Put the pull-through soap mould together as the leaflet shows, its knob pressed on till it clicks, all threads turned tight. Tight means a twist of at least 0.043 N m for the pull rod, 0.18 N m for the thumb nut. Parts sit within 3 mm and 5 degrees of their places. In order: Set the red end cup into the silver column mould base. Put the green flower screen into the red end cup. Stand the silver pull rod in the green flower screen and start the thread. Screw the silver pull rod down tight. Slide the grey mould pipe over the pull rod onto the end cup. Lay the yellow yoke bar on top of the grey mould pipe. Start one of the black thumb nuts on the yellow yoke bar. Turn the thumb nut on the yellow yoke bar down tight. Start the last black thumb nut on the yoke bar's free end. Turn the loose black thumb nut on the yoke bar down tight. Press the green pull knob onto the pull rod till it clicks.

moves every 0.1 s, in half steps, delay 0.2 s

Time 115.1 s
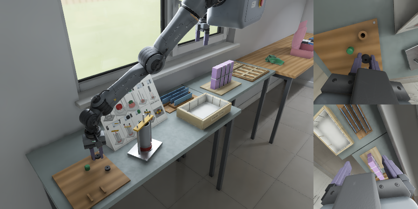C530 R571604629500600500464500593094e620520679 L426687448500600500595500533026e492581481

hold
hold
hold
L504478500e521528534
L515458502500498500500e543550559
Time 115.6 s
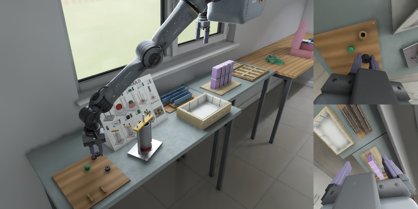C530 R571602629500600500464500593094e620518679 L426685448500600500595500533026e490575479

L530448512500494500500e560556560
L543438514500492500500e572554551
L551434517500492500500e576548537
L564430522501490498500
L579420527501488498500
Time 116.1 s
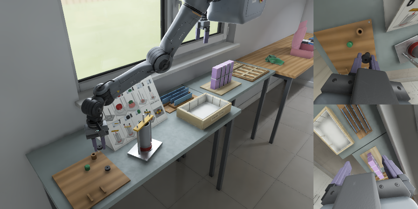C530 R571602629500600500464500593094e620517679 L431674450499600500593501536026e502586491

L594422534501488498500
L603432539501486498500
L603448539501488498500
L599464537503490499500
L582476531503492499500e588498471
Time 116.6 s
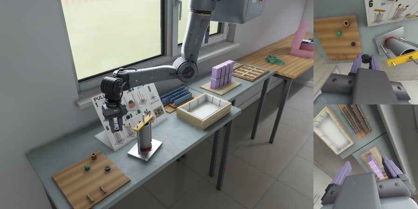C530 R571602629500600500464500593094e620517679 L456652458499600499588501547026e539597487

L559484522
L534492514501498498500
L516498508
hold
hold
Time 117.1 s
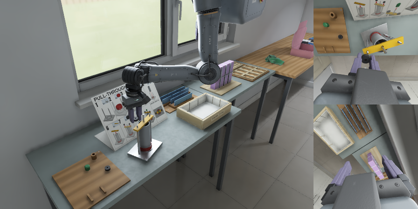C530 R571602629500600500464500593094e620518679 L472647464499600500586501551026e553597482

hold
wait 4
L500512500
L500522500
L502526501
L501524498498500499500
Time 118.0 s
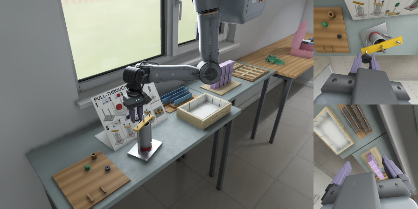C530 R571602629500600500464500593094e620518679 L473649464500600500586500551026e553597485

L500520500
L500514500
L500512500
L500514500
L500520500
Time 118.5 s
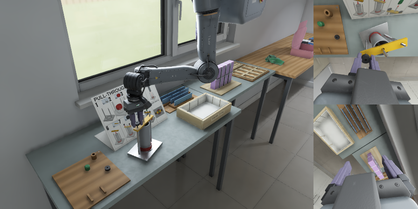C530 R571602629500600500464500593094e620518679 L473654464500600500586500551026e552598489

L499514502
L500508500
hold
hold
hold
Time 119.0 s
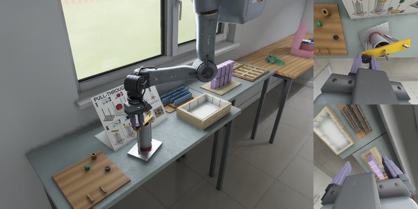C530 R571602629500600500464500593094e620518679 L473657465500600500586500552026e551598493

L498504499500544500500
L497502501500586500500
L497502501500602500500
L497502501500604500500
L499502502500604500500e515498530
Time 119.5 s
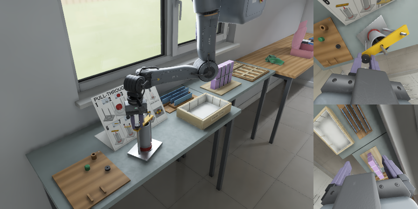C530 R571602629500600500464500593094e620518679 L473657465500600500599500513026e552598495

L499502502500604500500
L499502502500604500500e503498530
L499502502500606500500
L499502502500608500500e483500520
L501502503500604500500
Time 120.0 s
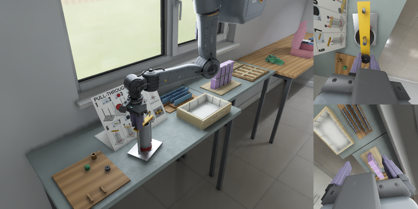C530 R571602629500600500464500593094e620517679 L473657465500600500568500427026e555598502

L502502501500598500500
L502502501500592500510
L502502501500566500500
L502502501500532500500
hold
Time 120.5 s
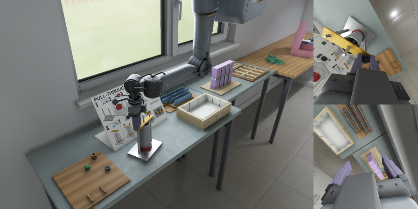C530 R571602629500600500464500593094e620517679 L473657465500600500484500401026e548598505

L502500497498502499500
hold
L500500500
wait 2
L498500499502452501500e484500504
L498500499502406501500
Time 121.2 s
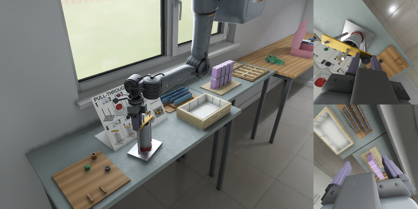C530 R571602629500600500464500593094e620517679 L473657465500600499475499403036e546598504

L498500499500390500500
L502500501500390500500
L500500500500390500500
L498500499500392500500
L501500498500392500500
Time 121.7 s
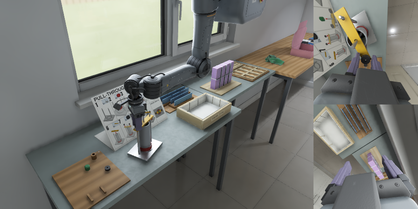C530 R571602629500600500464500593094e620517679 L473657465500600500559500419036e548598505

L501500498500390500500
L500500500500390500500
L500500500498390499500
L500500500498390499500
L501500498500388500500
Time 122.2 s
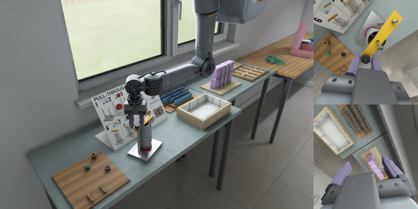C530 R571602629500600500464500593094e620517679 L473657465500600500600500499036e552598505

L500500500499388502500
L500500500500390500500
L501500498500390500500
L500500500500390500500
L502500501500388500500
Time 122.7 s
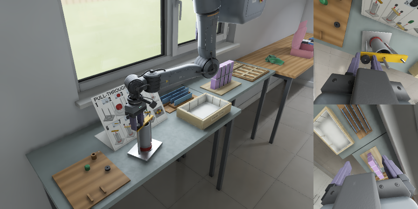C530 R571602629500600500464500593094e620517679 L473657465500600500550500587036e555598503

L500500500500388500500
L500500500500390500500
L500500500500390500500
L500500500500388500500
L500500500500388500500
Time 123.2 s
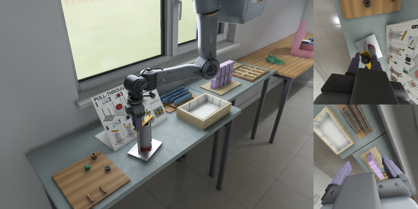C530 R571602629500600500464500593094e620517679 L473657465500600500449500586036e555598500

L500500500500390500500
L500500500500390500500
L500500500500388500500
L499500502500388500500
L500500500500390500500
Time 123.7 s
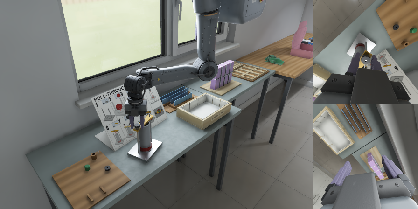C530 R571602629500600500464500593094e620517679 L473657465500600500400500497036e552598496

L500500500500396500480e491500488
L498500499500432500500
L500500500501474498500
L500500500
hold
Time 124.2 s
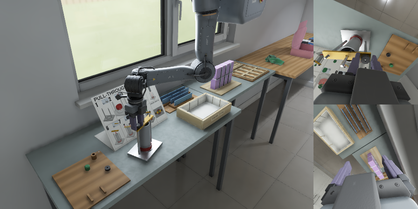C530 R571602629500600500464500593094e620518679 L473657465500600499442499419034e549598492

hold
L500500500500506500500
L500500500500544500500
L500500500500586500500
L500500500500606500500
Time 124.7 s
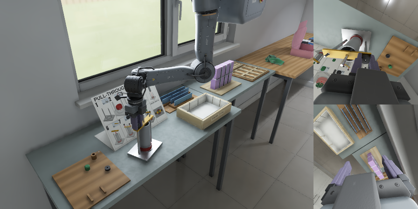C530 R571602629500600500464500593094e620518679 L473657465500600500443500418025e548598491

L500500500500610500500
L500498500500612500500
L500498500500612500500
L500498500500610500500
L500498500500610500500
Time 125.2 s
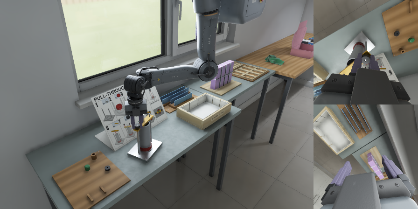C530 R571602629500600500464500593094e620518679 L473657465500600500400500499025e553598496

L500498500500610500500
L500496500500612500500
L500496500500612500500
L500498500500612500500
L500498500500610500500
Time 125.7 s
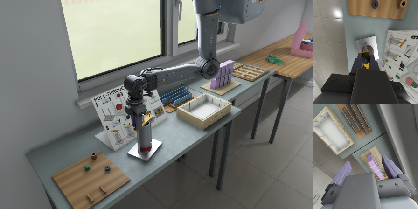C530 R571602629500600500464500593094e620518679 L473657465500600500450500586025e556598501

L500498500498610499500
L500498500498612499500
L500496500500610500500
L500498500500610500500
L500498500498612499500
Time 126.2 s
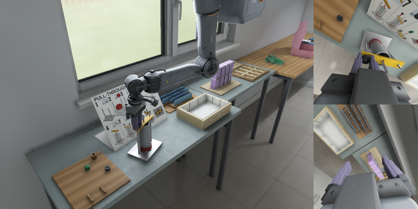C530 R571602629500600500464500593094e620517679 L473657465500600500551500586025e555598504

L500498500500612500500
L500498500500610500500
L500498500498610499500
L500498500500612500500
L500498500500612500500
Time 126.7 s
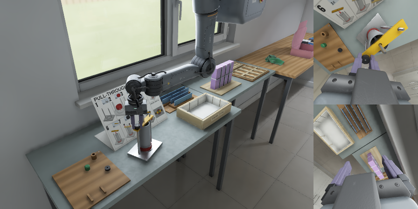C530 R571602629500600500464500593094e620518679 L473657465500600500600500499025e551598505

L500498500498610499500
L500498500498610499500
L500498500498612499500
L500498500498612499500e478498501
L500498500500606500511e489500503
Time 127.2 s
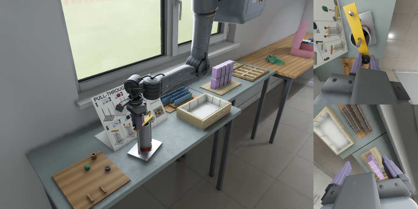C530 R571602629500600500464500593094e620518679 L473657465500600500548500412025e545598505

L500496500500570500500
L500496500498528499500
L500496500498508499500
L500500500
hold
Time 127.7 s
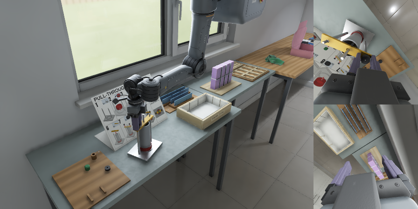C530 R571602629500600500464500593094e620517679 L473657465500600500476500403036e541598505

hold
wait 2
L500500500500450500500
L500500500502400501500
L502500501500382500500
L500500500500382500500
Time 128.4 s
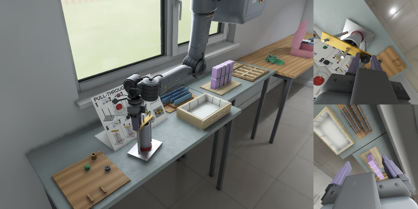C530 R571602629500600500464500593094e620518679 L473657465500600499490500401036e542598505

L498500499499382502500
L500500500499382502500
L500500500500382500500
L500500500500382500500
L500500500498382499500
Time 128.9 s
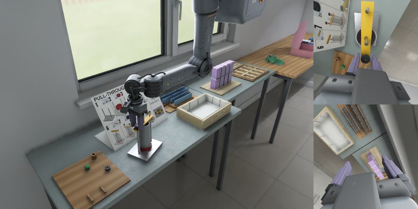C530 R571602629500600500464500593094e620518679 L473657465500600500585500448036e549598505

L502500501498382499500
L500500500500382500500
L500500500499382502500
L500500500499384502500
L501500498500384500500
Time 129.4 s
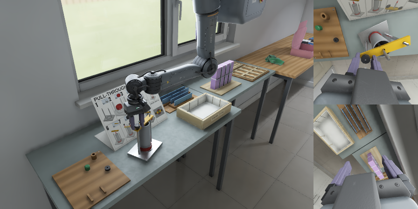C530 R571602629500600500464500593094e620518679 L473657465500600500584500555036e554598504

L498500499500382500500
L498500499500382500500
L500500500500382500500
L502500501500382500500
L500500500500382500500
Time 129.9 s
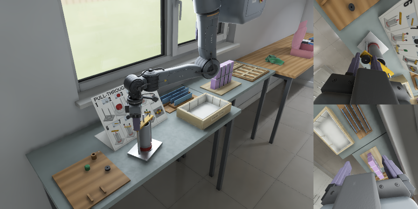C530 R571602629500600500464500593094e620518679 L473657465500600500488500599036e555598501

L500500500500382500500
L500500500500382500500
L500500500500382500500
L500500500500382500500e479500473
L500500500500382500500
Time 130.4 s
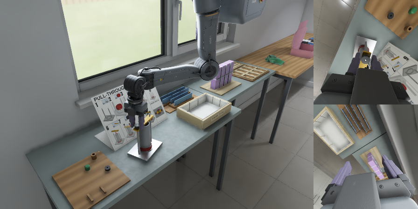C530 R571602629500600500464500593094e620518679 L473657465500600500405500532036e554598497

L498498499500382500500
L500500500500382500500e489500487
L500500500500382500500e499500497
L502502501500390500481e500500500
L500500500500432500500
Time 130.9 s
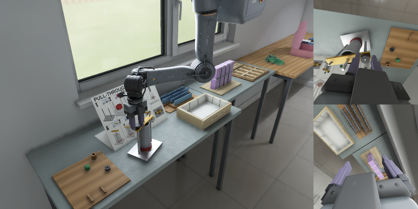C530 R571602629500600500464500593094e620518679 L473657464500600500430500428036e549598492

L500500500500476500500
hold
hold
hold
L501500498500510500500
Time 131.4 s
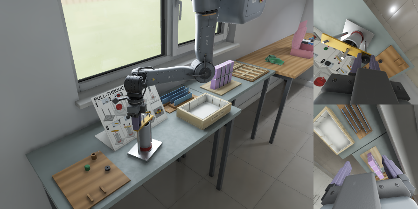C530 R571602629500600500464500593094e620518679 L473657465500600500477500403025e548598491

L501500498500550500500
L501500498500594500500
L501500498500614500500
L501500498500618500500
L501500498500620500500
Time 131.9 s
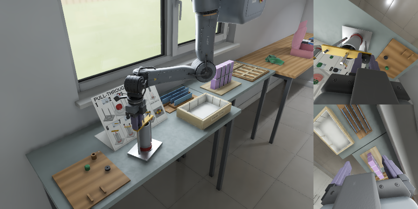C530 R571602629500600500464500593094e620518679 L473657465500600500443500418025e550598494

L501500498500620500500
L501500498498618499500
L501500498498618499500
L501500498500620500500
L499500497500620500500
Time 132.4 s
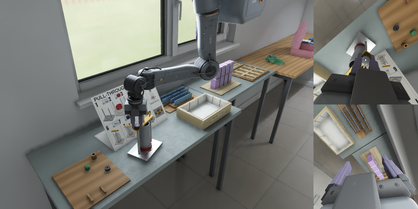C530 R571602629500600500464500593094e620518679 L473657465500600500401500515025e555598499

L499500497498618499500
L499500497498618499500
L501500498500618500500
L501500498500618500500
L499500497500618500500
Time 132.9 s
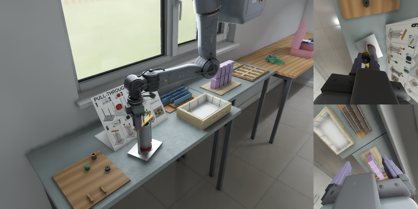C530 R571602629500600500464500593094e620518679 L473657465500600500471500596025e555598502

L498500499500618500500
L498500499500618500500
L500500500500618500500
L501500498500618500500
L501500498500618500500
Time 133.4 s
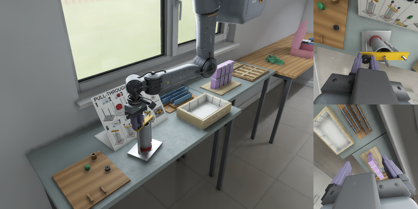C530 R571602629500600500464500593094e620518679 L473657465500600500573500568025e553598505

L501500498500618500500
L500500500500618500500
L500500500500618500500
L500500500500618500500
L501500498500616500500e478500498
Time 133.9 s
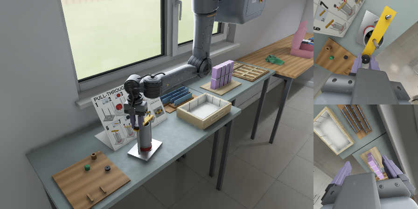C530 R571602629500600500464500593094e620518679 L473657465500600500593500463025e547598505

L501500498500618500500e487500499
L501500498500618500500e491498499
L501500498500610500511e491498499
L501500498500570500500
L501500498500528500500
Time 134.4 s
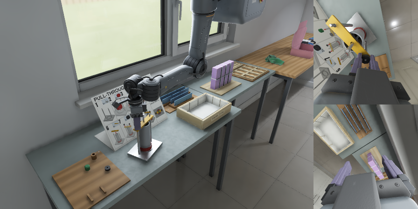C530 R571602629500600500464500593094e620517679 L473657465500600500507500400025e542598504

hold
hold
hold
hold
hold
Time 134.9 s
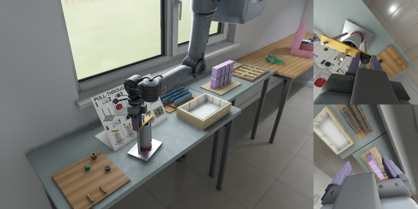C530 R571602629500600500464500593094e620517679 L473657464500600500475500403036e541598504

hold
L499500502500450500500
L499500502500400500500
L502500501500384500500
L500500500500382500500
L498498499500382500500
L499500502500384500500
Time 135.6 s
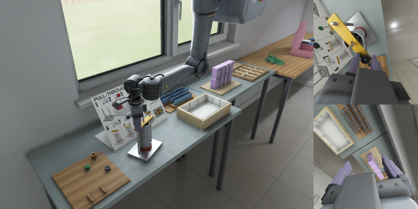C530 R571602629500600500464500593094e620517679 L473657465500600500534500406036e545598505

L500500500499384502500
L501500498499382502500
L500500500500382500500
L499500502500382500500
L500500500500382500500
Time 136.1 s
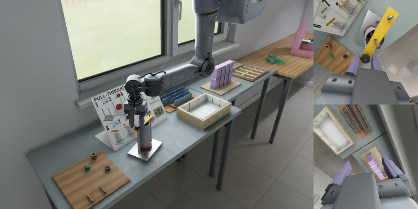C530 R571602629500600500464500593094e620517679 L473657464500600500599500489036e551598505

L501500498500384500500
L500500500500384500500
L500500500500382500500
L500500500500382500500
L498500499500382500500
